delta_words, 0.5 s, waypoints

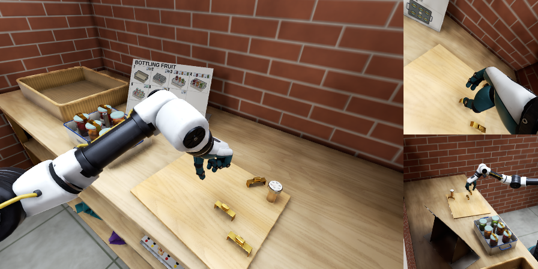R 31 378 383, 0 100 0, 64 0 77, 26, tips 15 26 124, 24 67 126, 7 67 125, -10 40 66, -21 39 60. Base. Camera 525, 2 56 83, 100 -4 0

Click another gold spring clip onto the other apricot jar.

R down 1 near 1 tipaway 0 close 1t500500500m500500500r500499499l500500500 B489467499
